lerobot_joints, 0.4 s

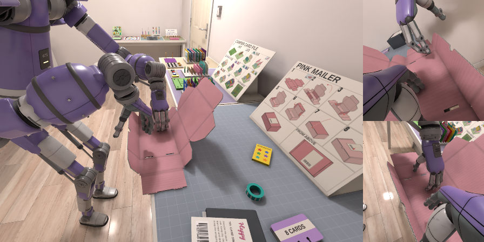R joints 45 44 -26 112 61 -92 -10, 403 -206 868, -30 -19 -94, 60 72 -34, 96, tips 15 -9 124, 21 104 124, 4 105 125, -12 104 121. L joints 58 16 -53 87 54 -64 -21, 460 -52 798, -8 -2 -100, -37 93 1, 77, tips 15 0 124, 21 -93 125, 4 -92 125, -13 -94 121. Torso joints 455. Base. Camera 566 -644 1214, 0 83 -56, 100 2 3
{"right_j1.pos": 45.3, "right_j2.pos": 44.0, "right_j3.pos": -26.1, "right_j4.pos": 111.9, "right_j5.pos": 60.6, "right_j6.pos": -91.8, "right_j7.pos": -10.3, "right_grip.pos": 100, "right_thumb_x.pos": 14.9, "right_thumb_y.pos": -9.1, "right_thumb_z.pos": 123.8, "right_index_x.pos": 20.5, "right_index_y.pos": 104.5, "right_index_z.pos": 124.4, "right_middle_x.pos": 4.3, "right_middle_y.pos": 104.5, "right_middle_z.pos": 124.8, "right_ring_x.pos": -12.0, "right_ring_y.pos": 104.5, "right_ring_z.pos": 121.5, "left_j1.pos": 58.4, "left_j2.pos": 16.4, "left_j3.pos": -52.8, "left_j4.pos": 86.6, "left_j5.pos": 53.8, "left_j6.pos": -64.0, "left_j7.pos": -20.6, "left_grip.pos": 80, "left_thumb_x.pos": 15.1, "left_thumb_y.pos": -0.4, "left_thumb_z.pos": 124.1, "left_index_x.pos": 20.7, "left_index_y.pos": -92.9, "left_index_z.pos": 125.4, "left_middle_x.pos": 3.9, "left_middle_y.pos": -92.1, "left_middle_z.pos": 124.7, "left_ring_x.pos": -12.7, "left_ring_y.pos": -93.8, "left_ring_z.pos": 121.5, "t1.pos": 455.0, "forward.pos": 0.0, "left.pos": 0.0, "turn_left.pos": 0.0}

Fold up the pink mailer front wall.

{"right_j1.pos": 44.9, "right_j2.pos": 42.6, "right_j3.pos": -27.5, "right_j4.pos": 109.5, "right_j5.pos": 58.6, "right_j6.pos": -89.7, "right_j7.pos": -11.5, "right_grip.pos": 86, "right_thumb_x.pos": 14.9, "right_thumb_y.pos": -1.8, "right_thumb_z.pos": 123.9, "right_index_x.pos": 21.5, "right_index_y.pos": 94.9, "right_index_z.pos": 125.5, "right_middle_x.pos": 4.4, "right_middle_y.pos": 95.5, "right_middle_z.pos": 125.4, "right_ring_x.pos": -12.6, "right_ring_y.pos": 96.3, "right_ring_z.pos": 121.9, "left_j1.pos": 59.0, "left_j2.pos": 15.1, "left_j3.pos": -53.8, "left_j4.pos": 83.7, "left_j5.pos": 54.0, "left_j6.pos": -65.1, "left_j7.pos": -21.0, "left_grip.pos": 90, "left_thumb_x.pos": 15.2, "left_thumb_y.pos": -0.2, "left_thumb_z.pos": 124.1, "left_index_x.pos": 20.7, "left_index_y.pos": -92.6, "left_index_z.pos": 124.7, "left_middle_x.pos": 5.0, "left_middle_y.pos": -110.8, "left_middle_z.pos": 124.9, "left_ring_x.pos": -12.7, "left_ring_y.pos": -93.9, "left_ring_z.pos": 121.5, "t1.pos": 454.4, "forward.pos": -0.1, "left.pos": -0.2, "turn_left.pos": 0.0}
